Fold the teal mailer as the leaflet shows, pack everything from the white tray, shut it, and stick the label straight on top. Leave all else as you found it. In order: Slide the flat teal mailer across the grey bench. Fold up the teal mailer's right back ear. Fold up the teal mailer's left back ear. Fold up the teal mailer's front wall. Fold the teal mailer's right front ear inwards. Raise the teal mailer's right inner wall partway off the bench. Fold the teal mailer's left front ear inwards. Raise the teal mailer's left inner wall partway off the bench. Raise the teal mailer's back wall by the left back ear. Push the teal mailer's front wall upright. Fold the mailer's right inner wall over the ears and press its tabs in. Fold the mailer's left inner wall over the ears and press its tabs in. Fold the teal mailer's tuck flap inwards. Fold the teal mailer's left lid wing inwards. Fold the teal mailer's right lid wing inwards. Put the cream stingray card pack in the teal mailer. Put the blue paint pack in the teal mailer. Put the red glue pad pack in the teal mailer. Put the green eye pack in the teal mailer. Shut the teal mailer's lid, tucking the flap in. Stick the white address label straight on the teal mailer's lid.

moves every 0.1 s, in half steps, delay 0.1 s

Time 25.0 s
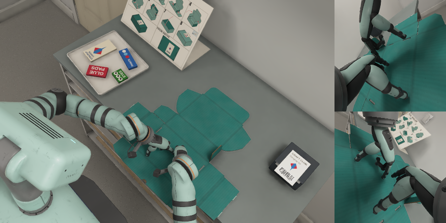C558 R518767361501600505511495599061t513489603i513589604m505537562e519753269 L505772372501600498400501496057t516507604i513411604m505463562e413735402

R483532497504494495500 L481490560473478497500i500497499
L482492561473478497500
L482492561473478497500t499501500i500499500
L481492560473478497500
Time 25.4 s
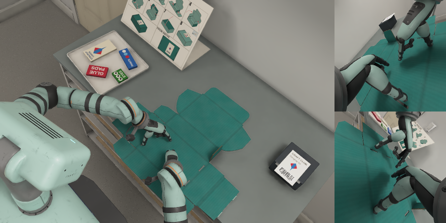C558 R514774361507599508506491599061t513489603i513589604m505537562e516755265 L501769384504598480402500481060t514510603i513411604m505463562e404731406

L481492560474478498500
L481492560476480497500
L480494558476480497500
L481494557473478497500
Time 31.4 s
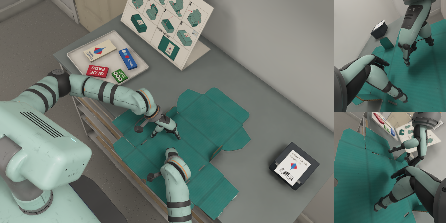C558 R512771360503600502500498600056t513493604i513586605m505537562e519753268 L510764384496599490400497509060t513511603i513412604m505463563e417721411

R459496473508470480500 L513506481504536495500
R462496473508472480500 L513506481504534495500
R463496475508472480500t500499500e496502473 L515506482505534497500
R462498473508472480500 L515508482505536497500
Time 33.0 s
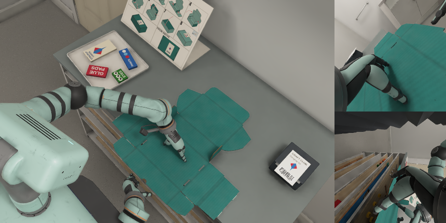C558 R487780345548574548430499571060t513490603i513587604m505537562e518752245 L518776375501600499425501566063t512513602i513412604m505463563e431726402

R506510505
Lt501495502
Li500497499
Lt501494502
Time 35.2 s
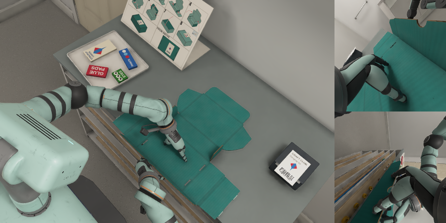C558 R498764355543579544430499571061t514489603i514589604m505537562e529747258 L518776375500600500425500566062t512511603i512410603m505463563e431725402

R547498546480502521500t497501500i497502499 Li501502500
R545510544484502519500
R542520539488500514500 Lt503495501
R529518528493500507500 Li501503501
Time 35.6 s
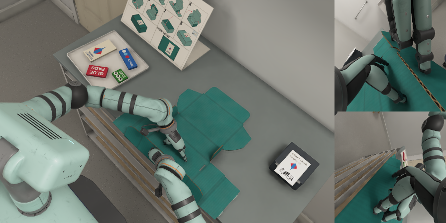C558 R507765364532589532430499571062t513489603i512590603m505537562e537738268 L519776375500600500425500566062t512511602i512410603m505463563e431725402

R515508514t497502500 Li502503501
Ri499500500 Lt504495501i502505502
Rt496503501 Li502507502
Rt495503501 Li502508503
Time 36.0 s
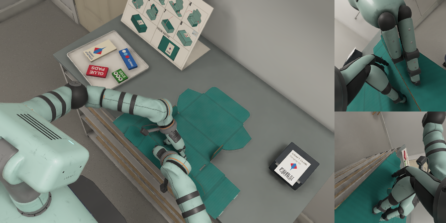C558 R509767366530590531430499571063t514488603i513590603m505537562e538736271 L519776375500600500425500566062t512511602i512410603m505463563e431725402

Li502510503
Ri499499500 Lt505495501i502512503
R504502502498500501500t495503500 Li502513503
R495492493491500509500 Li502514504
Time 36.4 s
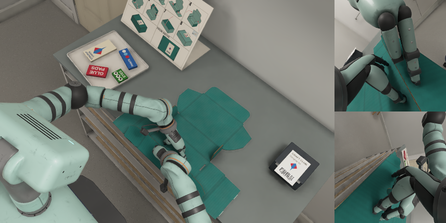C558 R509767366530591530430499571062t514489603i513590603m505537562e538737271 L519776375501600500425500566062t512511602i513412603m505463563e431725402

R482478481483500517500t494503500 Lt505495501i502514503
R468480469482500520500i499499500 Li502514503
R459494458484500516500t497503501i500499501 Li502514503
R469506446488500511500
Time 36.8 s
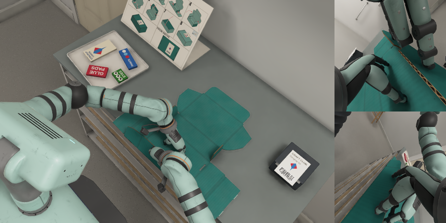C558 R504764361519596520430499572060t509490603i512589603m505537562e541734271 L519776375501600499425501566061t513512602i513413604m505463563e431725402

R490512434493500507500t501502500i501500500
R519514426t502500500i501500500e508500424
R548512425t504497500e512488409
R562510425e514474405
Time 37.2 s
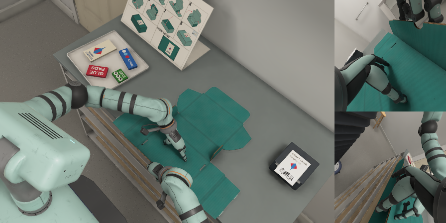C558 R504767346515598516430499572058t510492604i513589604m505537562e542734260 L519776375501600499425501566061t513512602i513413604m505463563e431726403

R567512424499500498500
R567512424500502497500
R565510425
R563510426499500498500
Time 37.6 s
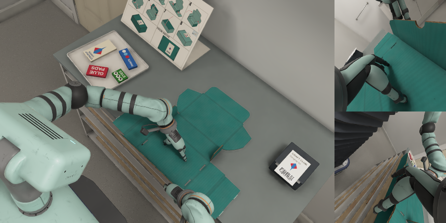C558 R519769329516597517431499572061t513490603i513589604m505537563e544726238 L519776375501600499425501566061t513512602i513413604m505463563e431726403

R563512426500500497500
R545508449e490470451
R518502480
R502498499 Li501513503
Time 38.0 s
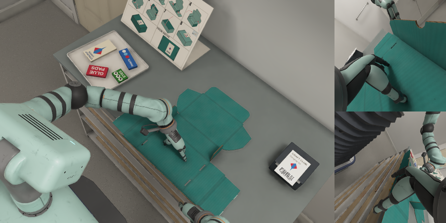C558 R531772316517597518431499572061t513490603i513589604m505537563e543716222 L519776375501600499425501566061t513512602i513413604m505463563e431726403

hold
Lt504494502
hold
hold
R496500501
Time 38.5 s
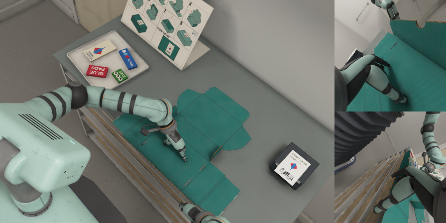C558 R531772316517597517431499572061t513490603i513589604m505537563e543716222 L519776375501600499425502566061t513512602i513414605m505463563e431726403

hold
Lt504494501
hold
hold
hold
hold
Lt503495501
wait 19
Li501512502
Lt502495500
hold
R500498500500500497500
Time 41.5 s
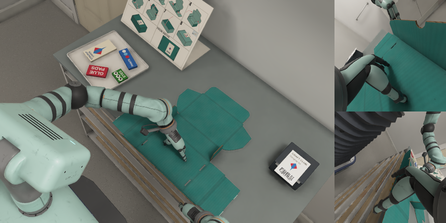C558 R531772316517597517431499572061t513490603i513589604m505537563e543717222 L519776375501600499425501566061t513512602i513414604m505463563e431726403

R506502501511500488500 Lt502494501
R512506504521500481500
R518506505521500478500
R520502508518500480500 Lt503493502
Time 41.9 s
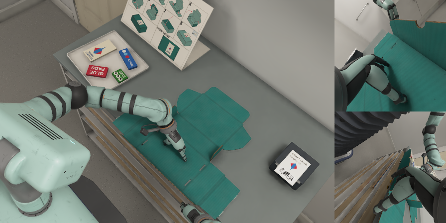C558 R533773317527593527431499572061t513490603i513589604m505537563e540718219 L519776375501600499425501566061t513512601i513414604m505463563e431726403

R527492518
R534482528502500499500
R529478538497500502500 Lt503492502
R521480544495500503500
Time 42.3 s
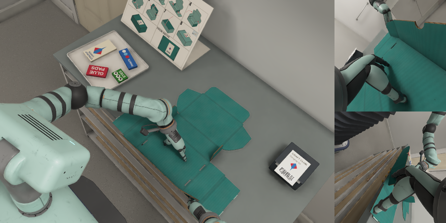C558 R540771321532589532430499572061t513490603i513589604m505537563e540719220 L519776375501600499425501566060t513512602i513414604m505463563e431726403

R508482550496500505500
R497484551496500505500 Lt502492502
R486486549496502505500
R473490546496502505500
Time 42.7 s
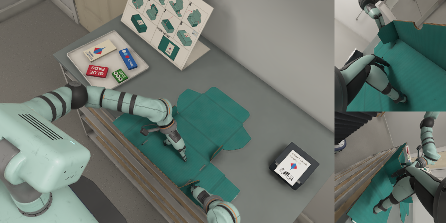C558 R541768332529591529430499572060t513490603i514588604m505537563e545720231 L519776375501600499425501566060t513511602i513414604m505463563e431726403

R464496540495500503500i499501499
R459500531495500503500i499502499
R453504520496500505500
R451508510496500505500e488526518
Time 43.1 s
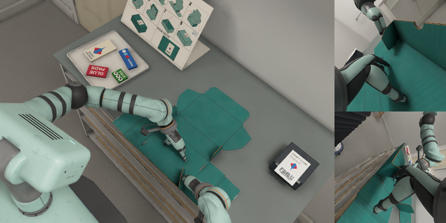C558 R533768340526593525431500572060t513490603i512588604m505537563e547724241 L519776375501600499425501566060t513511602i513414604m505463563e431726403

R451512500496500505500i500502499 Lt502493501
R457512494i500500499
R474506494498500501500i500499500
Ri500498501 Lt502494501
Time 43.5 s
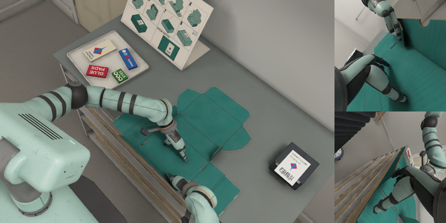C558 R523770339523594523431499572060t513490603i512587603m505537563e544729243 L519776375501600499425501566060t513511602i513414604m505463563e431726403

Ri501497501
R498498501i501496501
Ri501496501
Ri501496501 Lt502495501
Ri501495502
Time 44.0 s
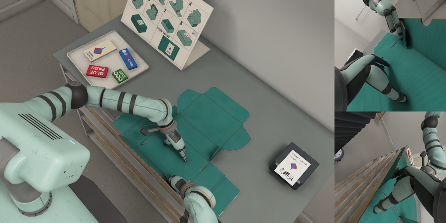C558 R523770339523595523431499572058t513490603i512584604m505537563e544729243 L519776375501600499425501566060t513511602i513414604m505463563e431726403

R510496503i501495502
R537486511502500496500i501495501
R559478508504500495500i501496501 Lt502495500
R566480490505500494500i500501500
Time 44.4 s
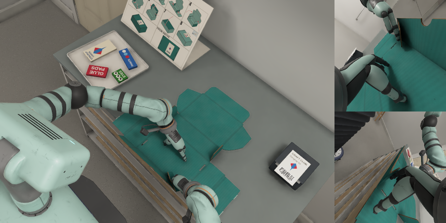C558 R527769340524594524431500572056t513490603i513579606m505537563e545728244 L519776375501600499425501566060t513511602i513414604m505463563e431726403

R560490470507500493500i499509498
R550502453509502491500i499510498
R538510442514506488500i500508498 Lt503494502
R521516436519512482500i500504499
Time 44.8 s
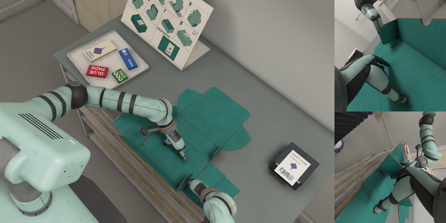C558 R540767335529591528431499573059t513489603i513585605m505537563e546722235 L519776375501600499425502566060t513511601i513414604m505463563e431726403

R511518432521514478500e441512409
R503514427523516477500 Lt503493502
R498514428523516477500
R499524435521514478500
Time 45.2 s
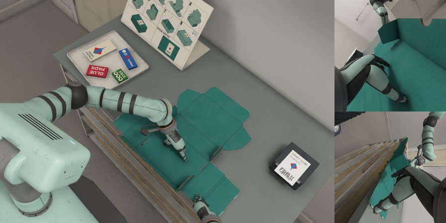C558 R544771320545580538439497579061t513490603i513589604m505537563e534723215 L519776375501600499425501566060t513511602i513414604m505463563e431726402

R505538455515510482500
R519554496508506490500
R527554525
R517528520
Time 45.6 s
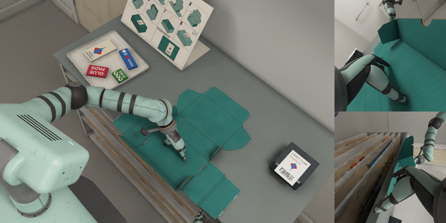C558 R547779311558569543444495583061t513490603i513589604m505537563e522727206 L519776375501600499425501566060t513511602i513414604m505463563e431726402

hold
Lt503494501
hold
R498498501
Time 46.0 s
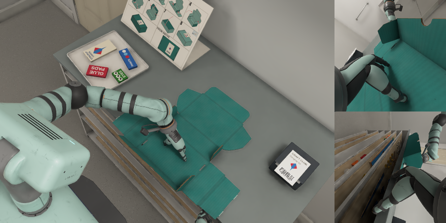C558 R549783313558569543444495583061t513490603i513589604m505537563e523729209 L519776375501600499425501566060t513511602i513414604m505463563e431726402

hold
Lt503495501
R498494501
R501478502501500502500 Lt504495500
R503460500501498502500
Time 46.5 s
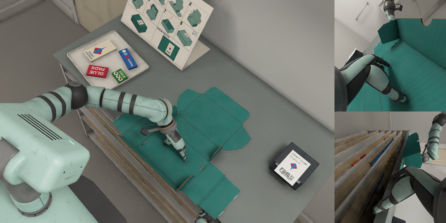C558 R549782313558569543444495583061t513490603i513589604m505537563e523729209 L519776375501600499425501566060t513511602i513414604m505463563e431726402

R501450504501496502500
R496446508
R489442515504498502500
R483440521504496502500 Lt503495501
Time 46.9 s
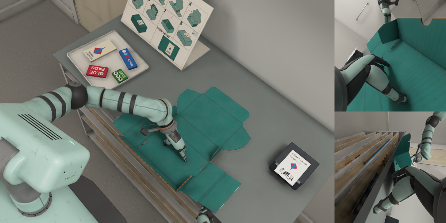C558 R548771314556569545443493582061t513490603i514589604m505537563e527723207 L519776375501600499425501566060t514511601i513414604m505463563e431726402

R477444526504496502500i498499500
R473454528504498502500e499518513 Lt503494502
R482472520i498501499e497518510
Ri498502499e501506504
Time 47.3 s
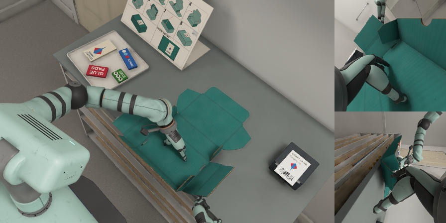C558 R544761320554569548441490580059t513490603i513587605m505537563e528723209 L519776375501600499425501566060t514511602i513414604m505463563e431726402

Lt503493502
Ri498502499
Ri498502499
Ri499502499
Ri499502499 Lt503494501
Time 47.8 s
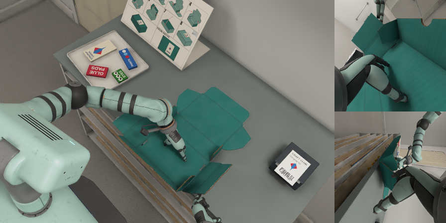C558 R544761320554569548441490580060t513490603i512588604m505537563e528724209 L519776375501600499425501566059t514511602i513414604m505463563e431726403

hold
R502504496i500502499 Lt503495501
R513528481499502498500 Lt503495500
R517546469497504500500 Lt503496500
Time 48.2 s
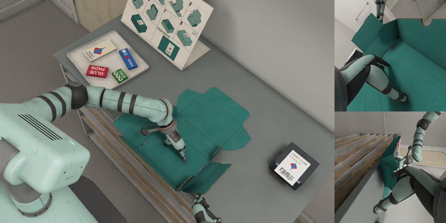C558 R544761319554569549441490580060t513490603i512589603m505537563e528723209 L519776375501600499425501566059t514510602i513414604m505463563e431726403

R498538462494502502500i501500500
R483512468493500507500i501498500
R484472499489496520500i500498501e536454506
R494444533485492528500i500500501e571442538 L494508502
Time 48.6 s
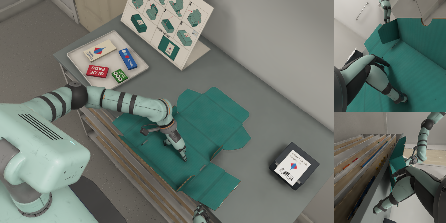C558 R544768312553572545442491581060t513490603i513589603m505537563e527720205 L519776375501600499425501566059t514511602i513414604m505463563e431726403

R510440566483494524500 L495486503t503495501
R519446589484498519500 L486460508502500499500
R520452598484500516500 L462440519507500493500t498501501i500500501
R509458601484500516500 L437432529512500489500t497504501i499489498
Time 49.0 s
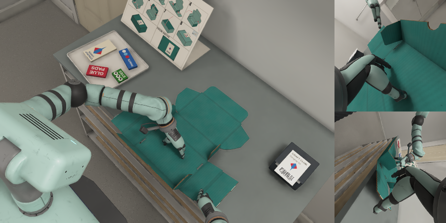C558 R546758325538585538441491580060t513490603i513589604m505537563e542713219 L518772375501600500425501566050t516506602i514424606m505463563e429724404

R486466602484500516500 L428432533512502486500i499488497
R465476600484500516500 L425436533514502485500
R448486593484500516500 L419448527515500487500t499500500i500494498
R437494588487500516500 L410462521515502487500
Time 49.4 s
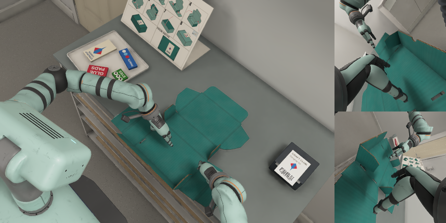C558 R544752347526593526442493581060t513490603i513589604m505537563e552715245 L504758383512599510426502567058t513511603i513416605m505463563e412717413

R433496586487500516500 L402480510514502488500
R432500584484500516500 L398492501514502488500e391488494
R437514581484500516500 L397500496515502487500
R446536569485500518500 L399506495515500487500
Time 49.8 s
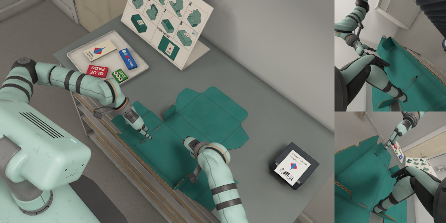C558 R529752366514598514443496582060t513490603i513589604m505537563e552716271 L484753386522595521427502568060t513510603i513413605m505463563e388712415

R465568544485500518500 L401508494514500488500
R482590520489500515500 L407516492514502488500
R493588505494500509500 L428542492517504486500
R499572498498500504500 L455568495517502486500
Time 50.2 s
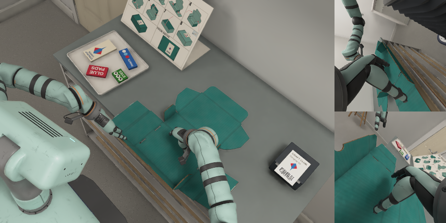C558 R520766377501600502443499582060t513490603i513589604m505537563e544722286 L462756386532589531427502569060t513510603i513413605m505463563e363704408

R500548497 L486584500515500487500
R500528497 L503580500515502490500
R502514496 L504546499
Ri500501500
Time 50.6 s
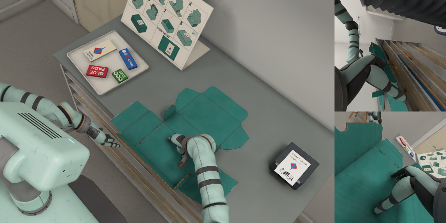C558 R519776378499600501443499582062t513488603i513589604m505537563e540727288 L457772386542581541429501570060t513510603i513413605m505463563e355715398

L504498499500498500500
Rt501503501i501501500
hold
hold
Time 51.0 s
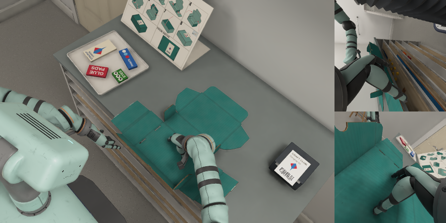C558 R519776378499600500443499582062t513488603i513589604m505537563e540727288 L457774386542581542428501570060t513510603i513413605m505463563e355717397

Rt501504501
L503498500
hold
Rt501505502
hold
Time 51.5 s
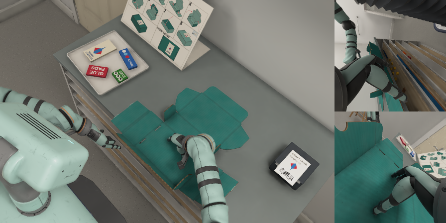C558 R520776378500600500443500582062t513488602i513589604m505537563e540727288 L458774386542581542428501570060t513510603i513413605m505463563e355717398

L500496500
Rt500505501
Rt500505501 L501500516498502501500
L503502539
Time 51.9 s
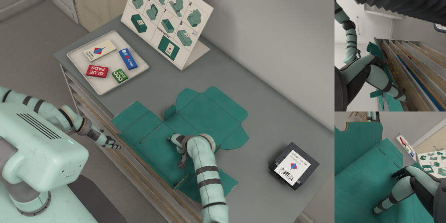C558 R520776378500600500443499582062t513488603i513589604m505537563e540727288 L457774387542581542428501570060t513510603i513413605m505463563e355717398

Rt501506501 L512492548498502504500
L523478543
Ri501499500 L533472533498500504500e529478528
Rt500506501 L542472525496500505500e537492525
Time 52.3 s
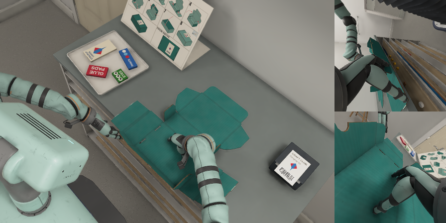C558 R520776378500600500443500582062t513489603i513590603m505537563e541726288 L461772396541582540429501571060t513510603i513413605m505463563e360709405

Rt500506501 L548472513493500505500m501500499
Ri500498501 L552476501493500505500i499497499
Rt500505500 L550482487496500505500
L547486477496498505500i498495498
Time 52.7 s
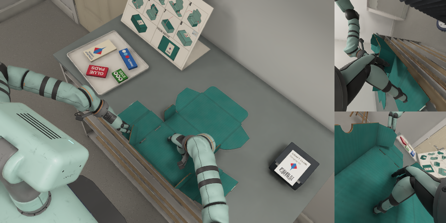C558 R520776378500600500443500582062t513489603i513590603m505537563e541726288 L471767398537585536429501571060t513510603i514414605m506463562e369709410

Ri500497501 L542492466495498503500
Rt500506502 L536500458495500503500
L524506451495500503500i499497499
Ri500497501 L513512449495500503500
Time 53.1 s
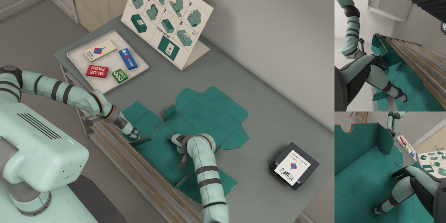C558 R520776378500600500443500582063t513488602i513590604m505537563e541726288 L480767390534588534429501570061t513510603i512411604m506463562e379716411

Rt499507502i500497501 L502516450495500503500
Rt499507501 L491520452498500504500i501498499
L489514466
L495504486i501499500
